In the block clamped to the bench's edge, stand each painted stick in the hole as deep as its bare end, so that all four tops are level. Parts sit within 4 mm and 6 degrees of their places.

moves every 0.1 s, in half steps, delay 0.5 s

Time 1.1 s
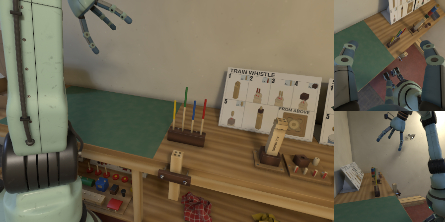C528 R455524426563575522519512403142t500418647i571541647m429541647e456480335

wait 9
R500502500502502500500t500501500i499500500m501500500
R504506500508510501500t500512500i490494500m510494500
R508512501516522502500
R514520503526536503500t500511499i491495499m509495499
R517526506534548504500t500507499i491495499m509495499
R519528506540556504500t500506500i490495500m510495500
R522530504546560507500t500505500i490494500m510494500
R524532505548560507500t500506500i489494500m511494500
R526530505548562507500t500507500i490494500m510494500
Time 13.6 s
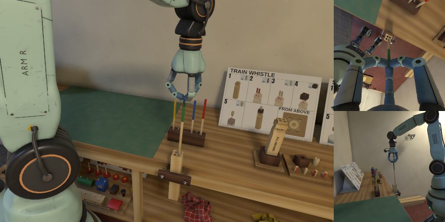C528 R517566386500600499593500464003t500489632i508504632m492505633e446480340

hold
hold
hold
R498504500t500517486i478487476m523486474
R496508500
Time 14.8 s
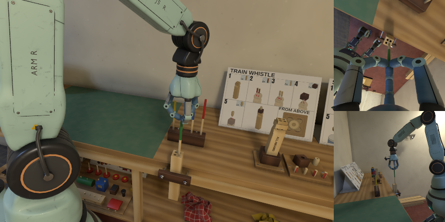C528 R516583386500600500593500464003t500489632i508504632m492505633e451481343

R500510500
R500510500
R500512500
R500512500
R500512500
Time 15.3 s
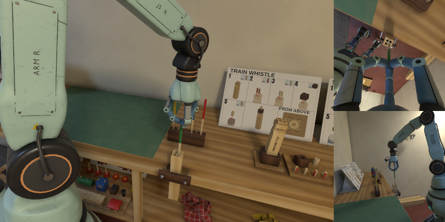C528 R516586386500600500593500464003t500489632i508504632m492505633e452481344

R500512500
R500510500
R500500500
hold
hold
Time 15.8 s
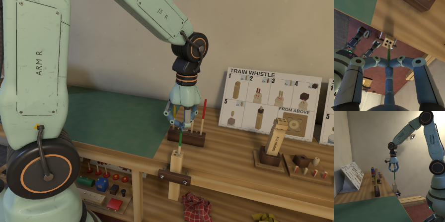C528 R516589386500600500593500464003t500489632i508504632m492505633e454481345

hold
hold
hold
R500472500
R498442500
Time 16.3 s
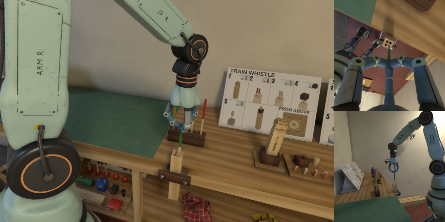C528 R516589386500600500593500464003t500489632i508504632m492505632e454481345

R498422500
R500410500
R500408500
R498412500
R498428500500500500500
R498450502
R492472503
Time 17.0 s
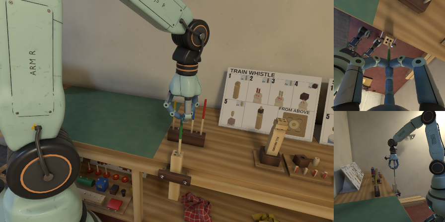C528 R516579386500600500593500464003t500489632i508504632m492505632e449480342

R486488502
R490496503
hold
hold
hold
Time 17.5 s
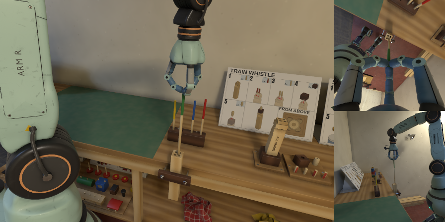C528 R516558386501600500593499464003t500489632i508504632m492505632e444480338

hold
R498504500
R496508500
R496510498
R498512498
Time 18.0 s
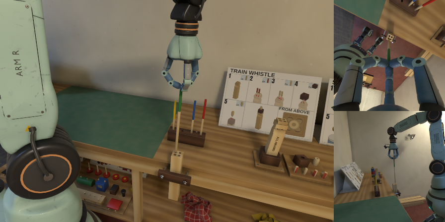C528 R514556386500600500593500464003t500489632i508504632m492505632e443480337

R500512500
R500512500
R500510500
hold
hold
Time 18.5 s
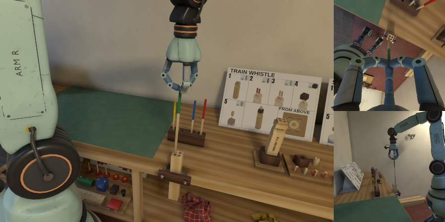C528 R513558386500600500593500464003t500489632i508504632m492505632e442480337

R498520504t500517487i478487478
R497544506
R500568504
R500584500
R500572500
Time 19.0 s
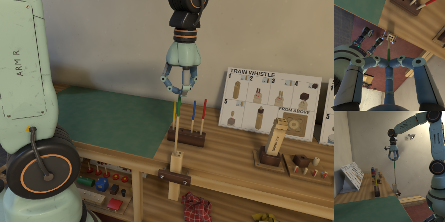C528 R513560386500600500593500464003t500489632i508504632m492505632e443480337

R500552500
R500528500
hold
hold
hold
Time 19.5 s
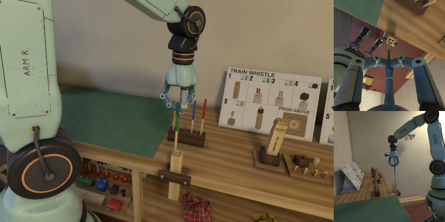C528 R513576387500600499593500464003t500489632i508504632m492505632e446480340

R498502500
R498506500
R498508500
R498510500
R500512500
R500512500
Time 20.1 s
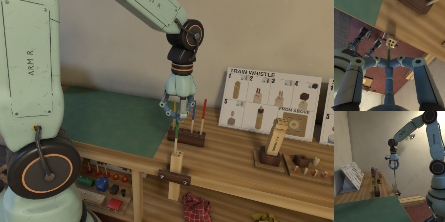C528 R513581387500600500593500464003t500489632i508504632m492505632e449480341

R500512500
R500510500
R500510500
R500512500m523485473
R500512500
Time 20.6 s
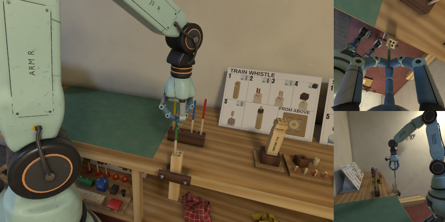C528 R513584387500600500593500464003t500489632i508504632m492505632e450480342

R500500500
hold
hold
hold
hold
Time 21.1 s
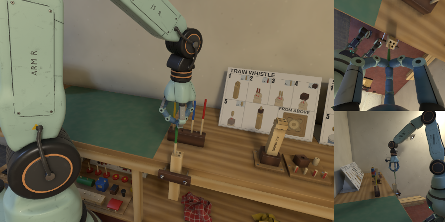C528 R513586386500600500593500464003t500489632i508504632m492505632e450481343

hold
R500474500
R498446500
R498426500
R500418500
R500414500
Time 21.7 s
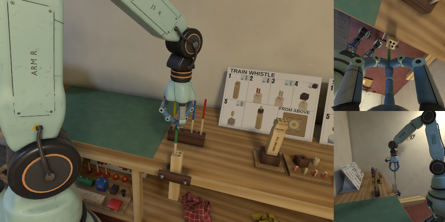C528 R513586386500600500593500464003t500489632i508504632m492504632e450481343

R500416500
R502434502
R503458506
R509480513
R510494517
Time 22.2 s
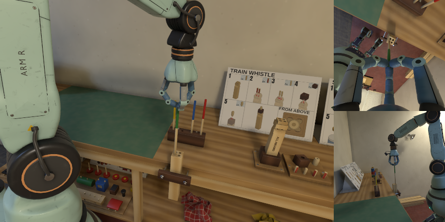C528 R513567386501600500593499464003t500489632i508504632m492504632e444480338

R507500513
hold
R500500500
hold
hold
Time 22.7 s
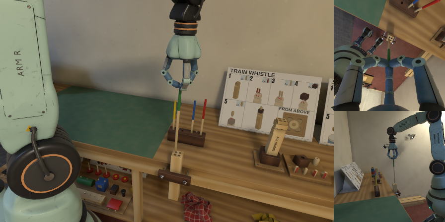C528 R514556388500600500593500464003t500489632i508504632m492504632e443480337

R500506500
R500510500
R502510502
R502510502
R500512500
R498512498
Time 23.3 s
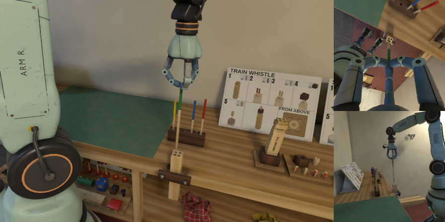C528 R514556389500600500593500464003t500489632i508504632m492504632e445480338

R500510500
hold
R500502500
hold
hold
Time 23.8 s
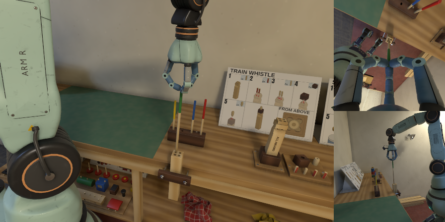C528 R514559390500600500593500464003t500489632i508504632m492504632e445480339

R498520502
R496544502
R496568500
R498584500
R500572502
R500552500
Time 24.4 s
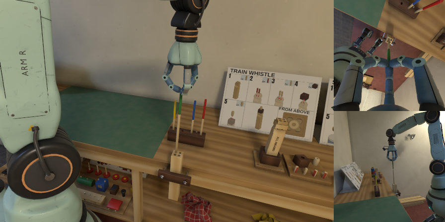C528 R514560390500600500593500464003t500489632i508504632m492504632e445480339

R500528500
hold
R500500500
hold
hold
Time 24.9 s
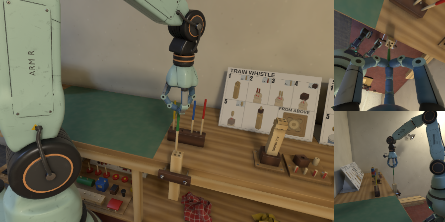C528 R514578390500600500593500464003t500489632i508504632m492504632e450480342

R500504500
R500508500
R500510500
R500512500
R498512500
R498508500
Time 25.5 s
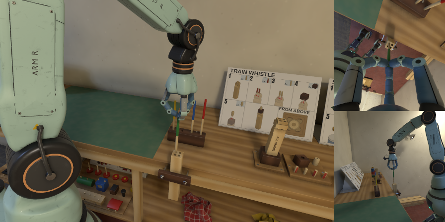C528 R514581390500600500593500464003t500489632i508504632m492504632e451481343

hold
hold
R500514500
R500528500
R502542500
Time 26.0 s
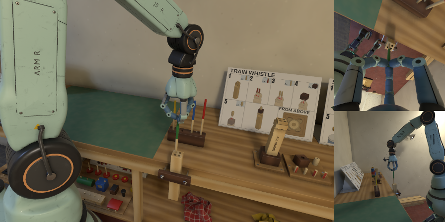C528 R514584390500600500593500464003t500489632i508504632m492504632e452481344

R502552500
R500548500
R500534500
R498520500
R500512500
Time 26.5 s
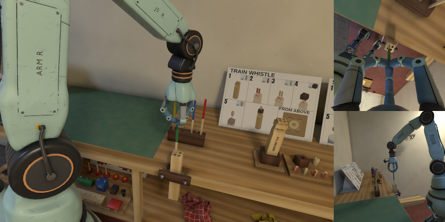C528 R514589390500600500593500464003t500489632i508504632m492504632e453481344

hold
hold
hold
Rt500509494i488493491m513491488
R500498500t500500499i499500500m501500500
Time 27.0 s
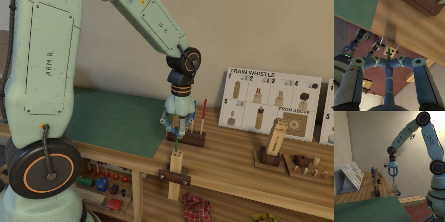C528 R514598390500600500593500464003t500489632i508504632m492504632e458483348

R500496500t500498500i502501500m498501500
R500494500t500496500i504502500m496502500
R502480502t500489501i510506499m490506499
R505462507500502500500t500488500i511507500m489507500
R514440520500504500500t500493500i508505500m492505500
R526426537500504500500t500499499
R539430552500504500500
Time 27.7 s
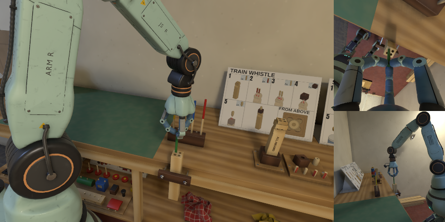C528 R514598390500600500593500464007t500487633i509505633m491505633e458483348

R547442563500506502500t500501500
R553458570500506502500
R556470574500506500500m501500500
R560482579502506500500
R560492579502506500500
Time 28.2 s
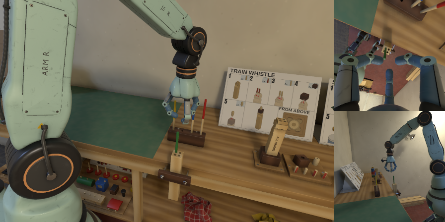C528 R518584396501600500592499462029t500477632i519511632m480511633e456482347

R553502568
R542508555500502498500
R528510539
R517510526
R511506513
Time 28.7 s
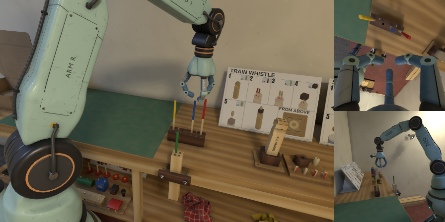C528 R534575417499600500590501456029t500478633i519511632m481511633e472490361

hold
hold
hold
R500518500t500505500i496497500m504497500
R498536500
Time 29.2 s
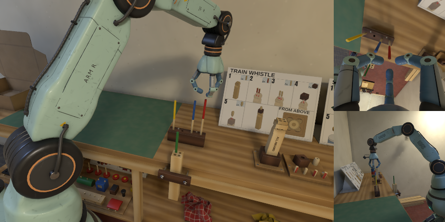C528 R542577427500600500589500455028t500478633i519511632m481511632e479497368

R498536500m504497500
R500522500t500504500i496498500m504497500
R500512500i496498500m504497500
Rt500504500i496498500m504498500
Rt500504500i496498500m505498500
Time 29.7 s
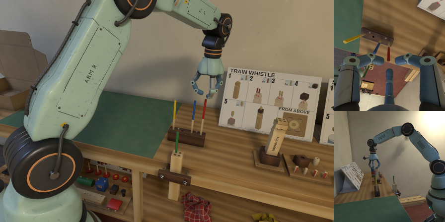C528 R542580427500600500589500455025t500480633i518510632m483510633e479497369

Rt500504500i496498500m505498500
Rt500505500i496498500m504497500
Rt500505500i496497500m504497500
Rt500503497i495497496m505497496
Rt500509491i486492487m514492486
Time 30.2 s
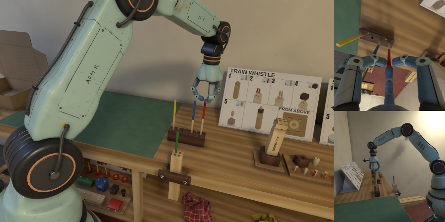C528 R542584427500600500589500455012t500486633i512507633m488506633e480498370

R500498500t500516485i478487477m522487476
R500484500t500517486i477487477m522487476
R500466500m522487477
R500446498500502500500
R497436494
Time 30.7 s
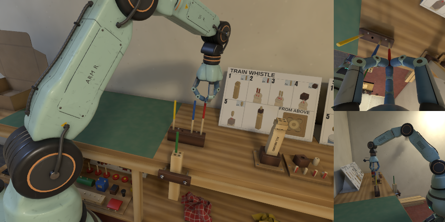C528 R542584427500600500589500455004t500490633i509505633m492505633e480498370

R483440470500504500500
R470448442
R462464423500504502500
R460478419500506502500
R458488419500506500500
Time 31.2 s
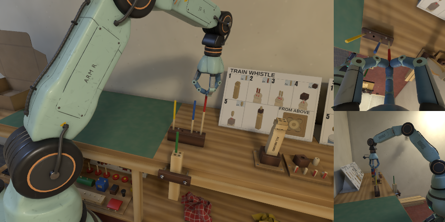C528 R542575427500600500589500455003t500490631i509505632m492504632e479497368

R457492417498506500500
R453496416498504502500
R450502422498504502500
R453506435
R459506449500502500500
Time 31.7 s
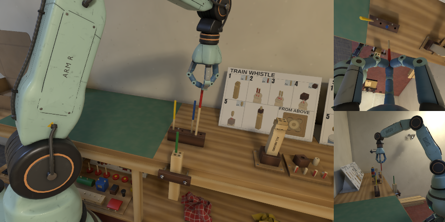C528 R533564410500600501587500451003t500490631i509505632m492504632e468487356

R467506466
R476506481
R487504493498500502500
hold
hold
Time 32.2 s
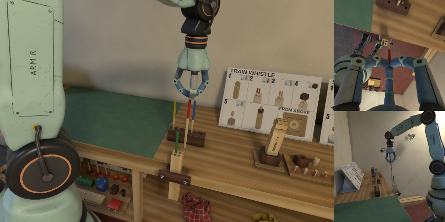C528 R520564389500600501585500448003t500490631i509505632m492504632e451481343

hold
R500502500
R502504498
R504508496
R504510496
